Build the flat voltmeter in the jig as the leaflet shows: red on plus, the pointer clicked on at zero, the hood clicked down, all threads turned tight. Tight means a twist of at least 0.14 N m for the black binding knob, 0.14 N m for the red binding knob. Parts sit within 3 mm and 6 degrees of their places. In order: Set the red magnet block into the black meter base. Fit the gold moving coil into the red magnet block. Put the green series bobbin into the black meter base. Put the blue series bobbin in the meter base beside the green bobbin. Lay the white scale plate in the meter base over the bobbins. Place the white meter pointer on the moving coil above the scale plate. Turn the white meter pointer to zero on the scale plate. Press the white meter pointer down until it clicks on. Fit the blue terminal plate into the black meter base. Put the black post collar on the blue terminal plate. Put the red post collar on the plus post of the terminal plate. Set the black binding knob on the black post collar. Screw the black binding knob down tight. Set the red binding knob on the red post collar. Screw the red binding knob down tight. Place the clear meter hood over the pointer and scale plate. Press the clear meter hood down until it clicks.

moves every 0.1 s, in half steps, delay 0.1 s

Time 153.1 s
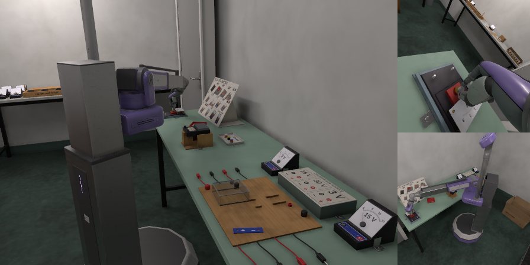C517 R453633832499600500435500576000t515541621i516564622m506533575r492529568l483531560e468579789

R501502497
R501500497
hold
hold
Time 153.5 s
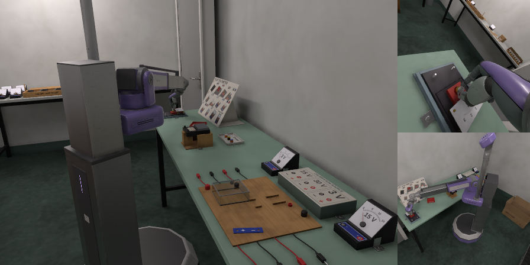C517 R454634832499600500435500576000t515541621i516564622m506533575r492529568l483531560e468579789

hold
R499498498500516500500
R499498498500530500500
R498496496500536500500
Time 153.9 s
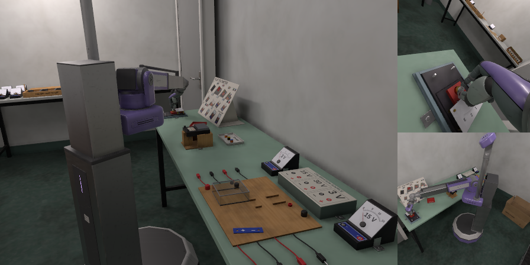C517 R453634832499600500441500581000t515541621i516564622m506533575r492529568l483531560e466579787

R498496496502534499500
R498498496502522499500
Rt501505498i500496499m500500499
Rt500502500i500499500r500500499
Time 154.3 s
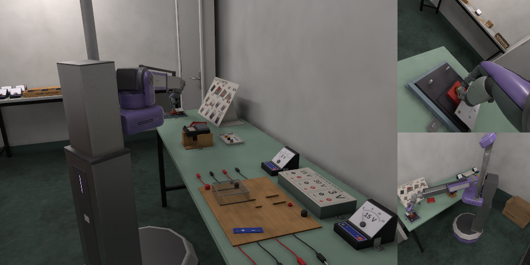C517 R453634832500600500458499591000t515541621i516564622m506533575r492529568l483531560e463579784

Rt500499500i500501500m500500501r499500500l499500500
Rm500500501r499500500l499500500
Rt500499500r501500500l501500500
Rt500499500i500501500r501500500l501500500
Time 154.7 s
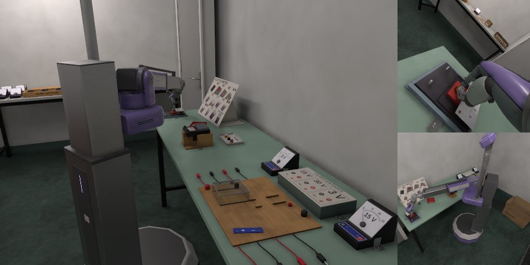C517 R453634832500600501457499590000t515539622i516566623m506533576r492529568l483531559e463579784

Rt500497500i500503500
Rt500492500i500505500m500501503r499500503l500500502
Rt500490500m500500506r499501506l500501505
Ri500502500m500501506r499501506l500501505
R501496497t500495500m500502507r500502506l500501505
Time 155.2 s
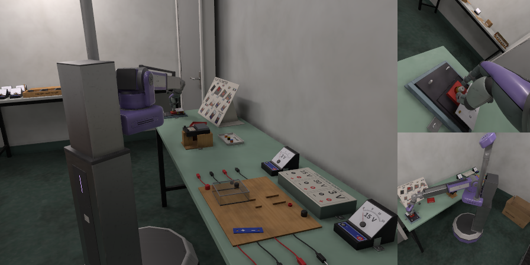C517 R453634832500600501457499590007t515530622i516570623m506534581r491530573l482531563e463579784

R501492497i500498500m500501503r500501503l500501504
R501486497m500501503r500501503l500501506
R499472498m500501502
R499460498i499499500m500501502
